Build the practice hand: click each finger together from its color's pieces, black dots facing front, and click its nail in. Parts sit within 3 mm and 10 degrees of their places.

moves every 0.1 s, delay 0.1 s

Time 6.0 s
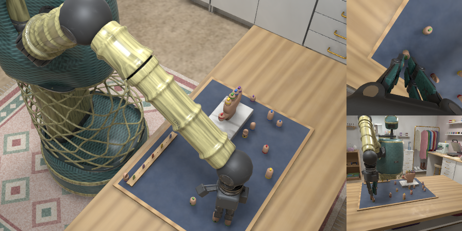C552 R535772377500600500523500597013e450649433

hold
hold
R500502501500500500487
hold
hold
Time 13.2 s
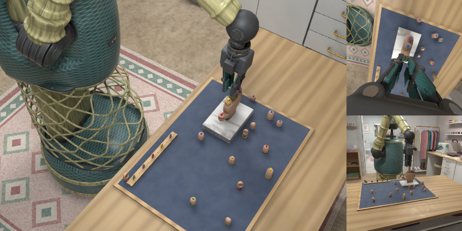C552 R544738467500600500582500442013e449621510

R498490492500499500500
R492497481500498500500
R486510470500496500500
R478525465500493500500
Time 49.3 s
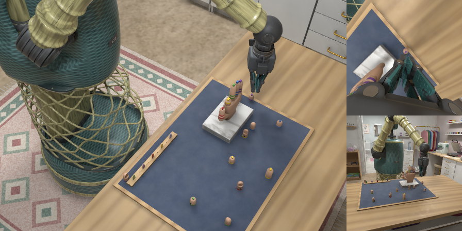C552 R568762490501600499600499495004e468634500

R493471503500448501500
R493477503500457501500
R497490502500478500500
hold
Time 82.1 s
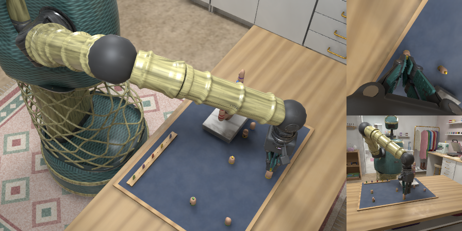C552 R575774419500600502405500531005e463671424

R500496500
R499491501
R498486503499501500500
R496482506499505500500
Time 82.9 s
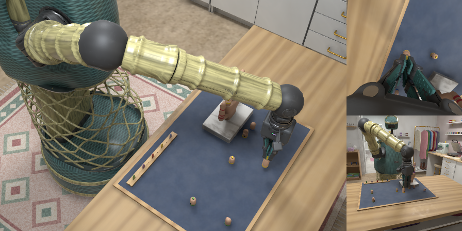C552 R571762424501600501415500552005e459663427

R484479520500544500500
R484481519500547500500
R484482519501548500500e491467532
R483482520501548500500e491468535
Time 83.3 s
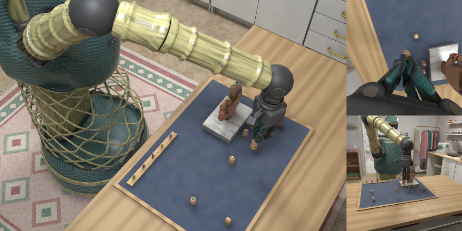C552 R564753432502600500465500594005e454648439

R482482521500547501500e492469540
R482483521500548501500
R483483521500548500500
R483484521500548500500
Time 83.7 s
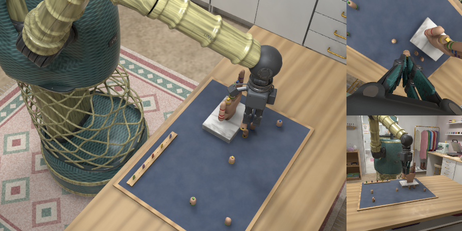C552 R556745441501600500536500593005e450634456

R482484521500548500500
R483485521500547500500
R484486520500547500500e496484552
R485489518500547500500e498489552
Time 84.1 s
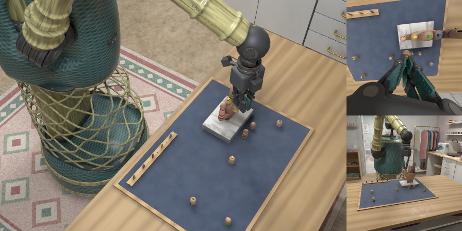C552 R549738450501600499589499546005e447624479

R486491516500548500500e501492553
R488492514500547500500e503496552
R489493513500543500500e504499548
R490496511500536501500e501500535
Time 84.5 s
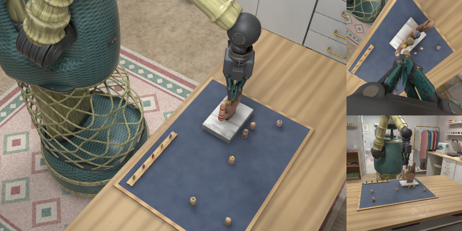C552 R543733457501600499597499477005e446620502

R492498509500528501500e496498515
R495501506500517500500e493497500
R496504504500508500500e494497495
R498509503500503500500e497498491
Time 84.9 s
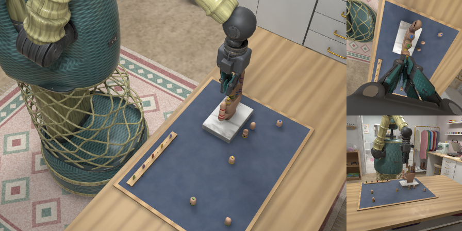C552 R540733461499600499583500444005e445620511

R500511501e499500489
R500511500e501501492
R500509500
R500506501
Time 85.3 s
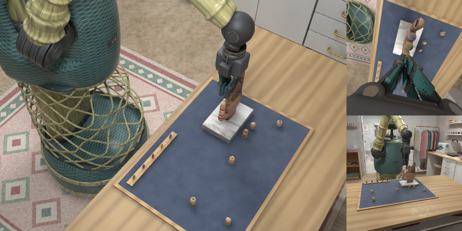C552 R540737461499600499582500443005e445619507

R500504501
R500502500
hold
hold
R500501501
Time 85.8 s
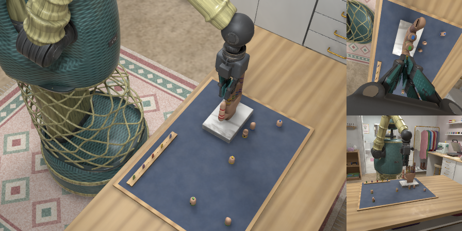C552 R540738461499600499582500443005e446620507

R500502501
R500504501
R500506500
R500508500
R500511500
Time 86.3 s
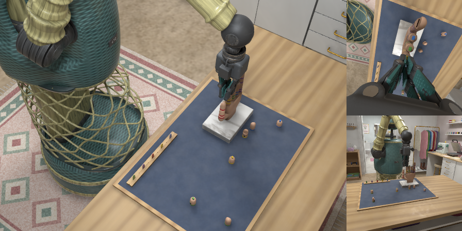C552 R540739461499600499582500443005e447620507

R500514500
R499518501
R500519500
hold
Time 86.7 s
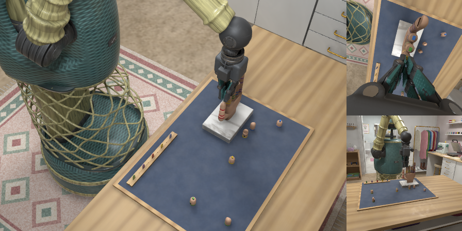C552 R540741461501600500582499443005e447620506

hold
R500508501
R500500501
R500499501
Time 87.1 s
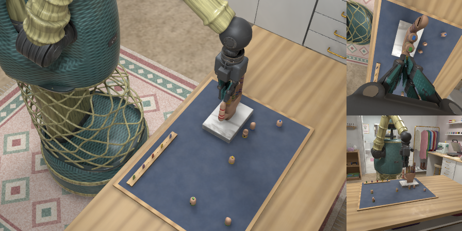C552 R540741461500600500582500443005e447620506

R500498501
hold
hold
R500501500
hold
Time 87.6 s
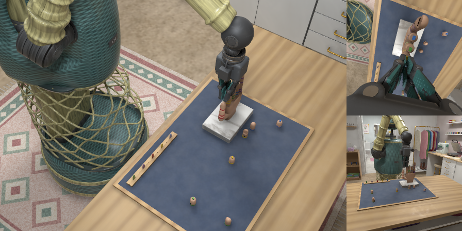C552 R540741461499600499582500443005e447621507

hold
hold
R500501501500500500510
R500501501500500500507
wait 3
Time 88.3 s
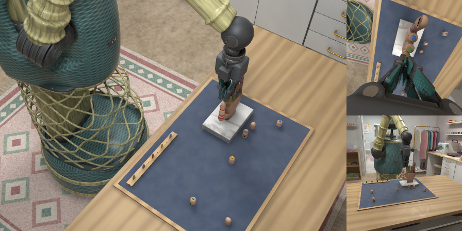C552 R540741461499600499582500443005e447620507

hold
R501499498
R503492495
R511488488500499500500
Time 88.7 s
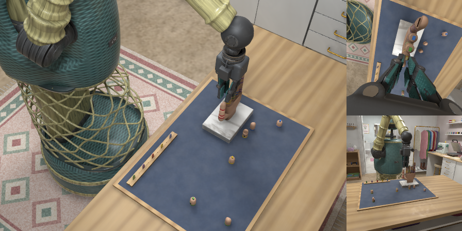C552 R540740461499600499582500443013e447620507

R526491478500497500500
R541500472500494500500
R553510474500491500500
R557519484500489500500
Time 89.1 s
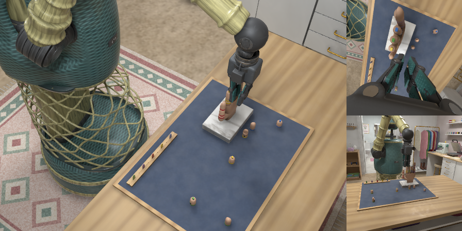C552 R550736453499600499585500447013e454624500

R557526498500487499500
R553533510499487499500e539534485
R547539519499487499500e536534492
R538542522500488499500e532531498
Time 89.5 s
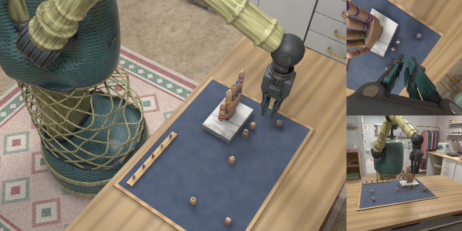C552 R574747451499600499593501463013e472639491

R527543520500489499500
R517540515500492499500
R508534509500496499500
R503525505500498499500
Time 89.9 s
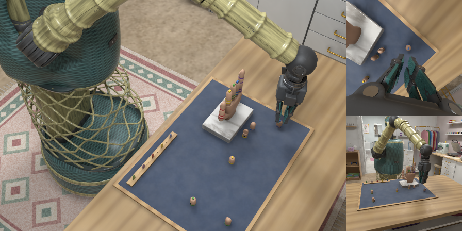C552 R587764458499600499597501477013e485651490

R501518503
R500511501
R500507500
hold
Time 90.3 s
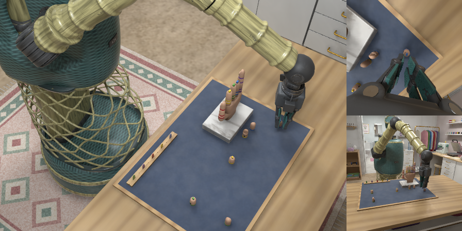C552 R588772459500600499598500479013e488655490

R499502501
hold
hold
hold
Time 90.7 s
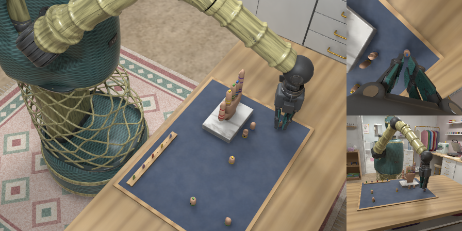C552 R587773460500600499598500479013e488655490

R500506502500501500500
R500511505500503500500
R501511504
R501508501
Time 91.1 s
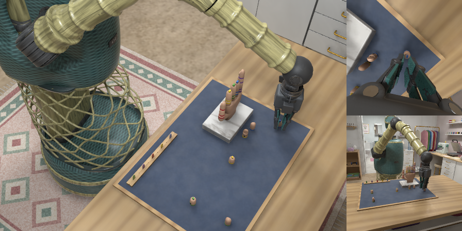C552 R587775460500600499597500477013e489656491

hold
hold
R500500501500500500487
hold
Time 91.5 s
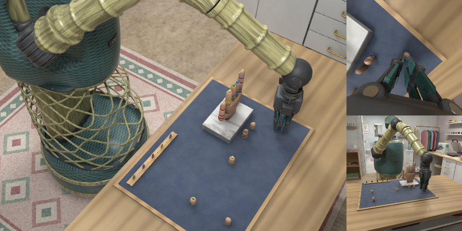C552 R588777461500600499597500476013e489657491

R500501500
hold
hold
hold
R499493500
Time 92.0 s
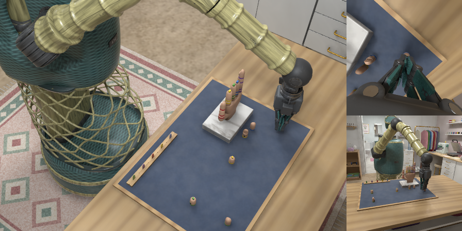C552 R588777461500600499597500476004e489657491

R497482500
R487467498500501500500
R476457496500502500500
R466451496500505500500e464461505
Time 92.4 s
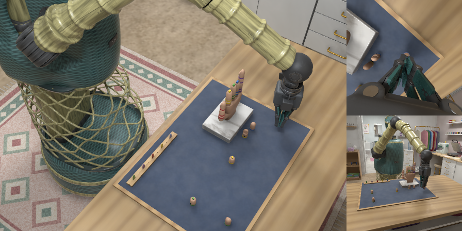C552 R587772461500600499597500476004e485652492

R460451499500508501500e460460509
R458452503500511501500
R457454508500513501500
R458456513500515501500
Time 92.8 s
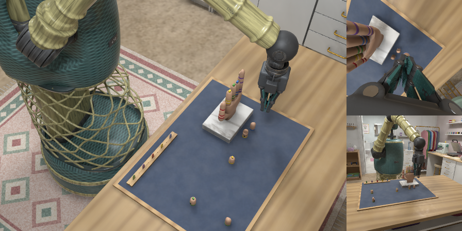C552 R569748460501600499594499465004e468635496

R460459515500514501500
R466467517500512501500
R473476517500509501500e469483514
R480487515501506501500e474487498
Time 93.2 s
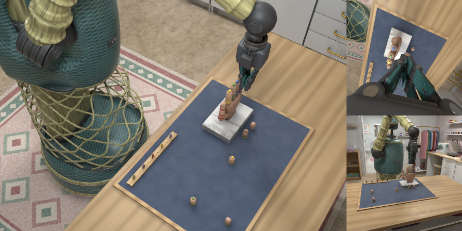C552 R553730466500600498585499448004e451623509

R486496510501503501500e484492496
R494505506e495498499
R499510503
R500511501
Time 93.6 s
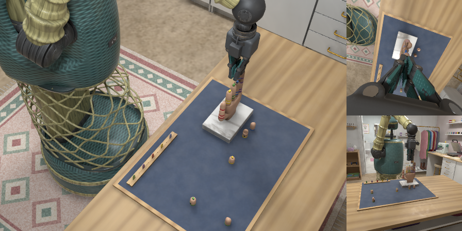C552 R546727471499600499582500443004e444619509

R500509499
R500507500
hold
hold
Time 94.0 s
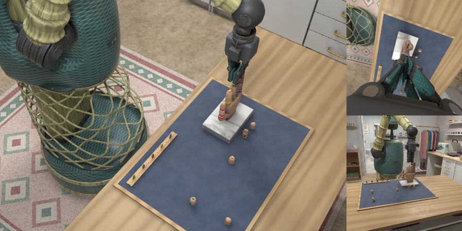C552 R546731471499600499582500443004e445620509

R500501500
hold
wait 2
R500502502
R501504503
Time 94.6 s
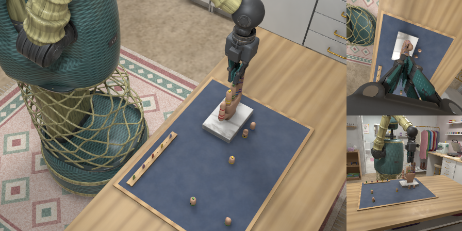C552 R546731471499600499582500443004e445620509

R501505502
R500506501
R499508500
R500511500
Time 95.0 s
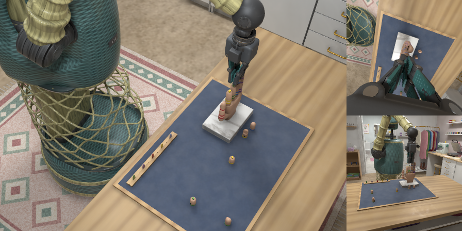C552 R546733471499600499582500443004e446620509

R500515500
R500520500
R499520500
hold
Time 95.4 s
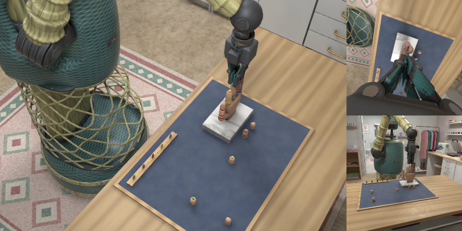C552 R547734471501600500582499443004e447620508

hold
R500509500
R500500500
R499499500
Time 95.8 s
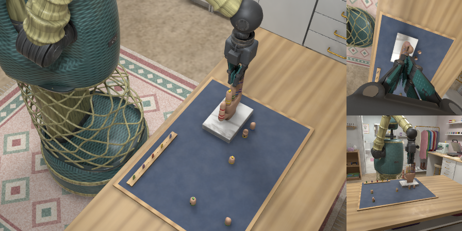C552 R547734471501600500582499443004e446620508

R499498500
hold
hold
R500501500
hold
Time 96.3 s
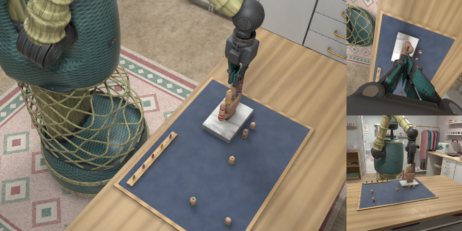C552 R547734471499600499582500443004e447620509

hold
hold
R499501500500500500510
R499501500500500500507
hold
